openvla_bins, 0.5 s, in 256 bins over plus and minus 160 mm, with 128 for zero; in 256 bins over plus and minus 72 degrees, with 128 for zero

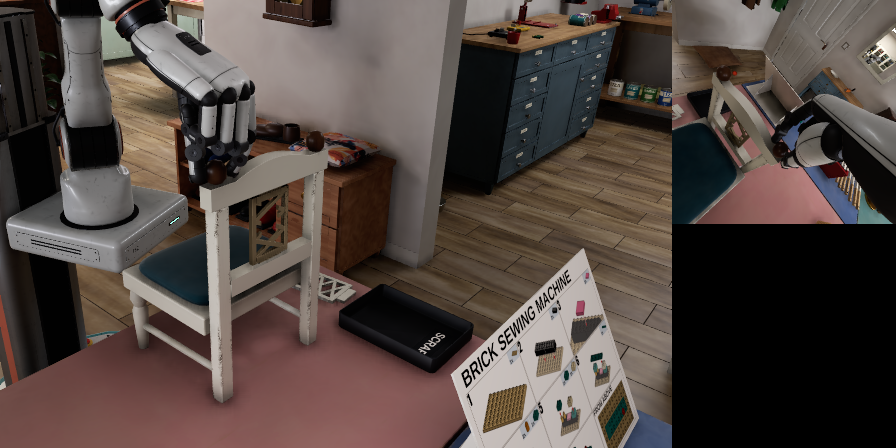R -166 -79 866, -5 90 43, 97 15 -21, 0, tips 1 52 178, 40 84 178, 10 63 99, -14 58 89, -31 58 79. Base. Camera 1460, 5 -90 -44

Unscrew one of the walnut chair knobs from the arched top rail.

128 128 128 128 128 128 32 145 120 127 112 136 127 128 128 128 128 128 128 128 128 128 128 128 128
